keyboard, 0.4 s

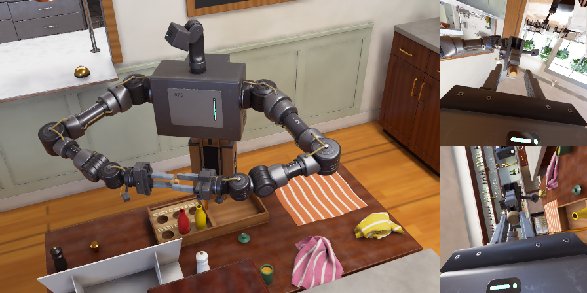R -211 972 1195, 98 0 -19, 0 100 0, 25. L -184 972 1189, -98 1 19, -19 0 -98, 48. Base. Camera 1272, -3 57 82, 100 4 0

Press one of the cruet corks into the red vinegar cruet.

R> a9 w2 x7 L> d29 s5
